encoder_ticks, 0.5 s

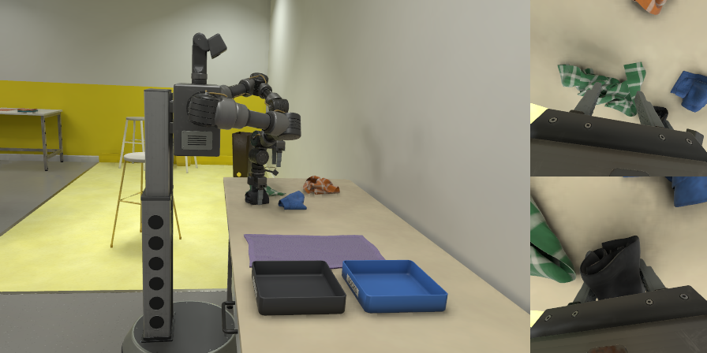R joints 81 -20 -114 95 -69 -10 8, 321 98 835, 0 2 -100, 29 -96 -2, 62. L joints 111 41 -125 123 -64 2 -4, 441 298 973, 0 0 -100, 17 -99 0, 60. Torso joints 784. Base. Camera 56 -1819 1385, 15 96 -22, 99 -14 5
2974,1824,752,3133,1265,1931,2140,62,3310,2520,621,3444,1318,2071,2008,60,784,0,0,2048

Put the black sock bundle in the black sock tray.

2974,1823,753,3132,1264,1932,2140,54,3310,2520,621,3444,1318,2071,2008,60,784,0,0,2048
